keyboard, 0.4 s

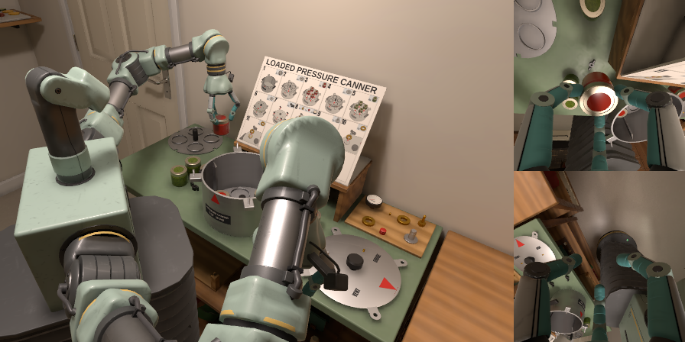R 56 443 332, 0 100 0, -100 0 -3, 59, tips 0 -38 146, 32 19 146, -32 19 146. L -101 552 1103, 9 99 -11, 99 -8 8, 51, tips 0 32 145, 30 -17 146, -29 -16 146. Base. Camera 771, 2 57 82, 100 -4 0

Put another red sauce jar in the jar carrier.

L> d17 r15 s80 e7 x15
